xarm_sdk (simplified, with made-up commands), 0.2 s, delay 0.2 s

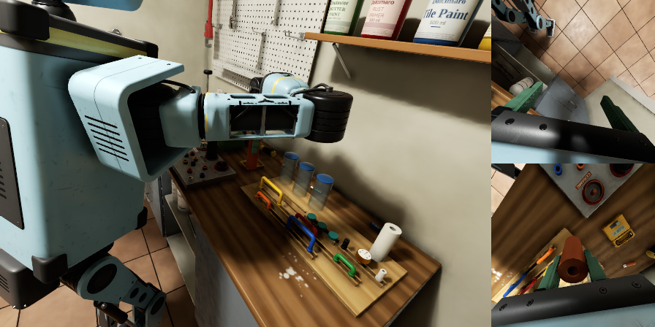R 420 -315 180, 0 0 -100, 89 45 0, 41. L 254 448 201, 0 -1 -100, 0 100 -1, 110. Base. Camera -287 -562 538, 81 31 -50, 42 -90 12
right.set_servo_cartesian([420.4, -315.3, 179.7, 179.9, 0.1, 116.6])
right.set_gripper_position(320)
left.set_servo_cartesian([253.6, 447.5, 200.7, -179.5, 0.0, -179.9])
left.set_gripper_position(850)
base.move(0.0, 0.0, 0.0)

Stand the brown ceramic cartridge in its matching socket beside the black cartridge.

right.set_servo_cartesian([440.5, -208.1, 155.8, 179.8, 0.0, 116.6])
right.set_gripper_position(211)
left.set_servo_cartesian([253.6, 447.6, 200.0, -179.5, 0.0, -179.9])
base.move(-0.1, -0.1, 0.0)
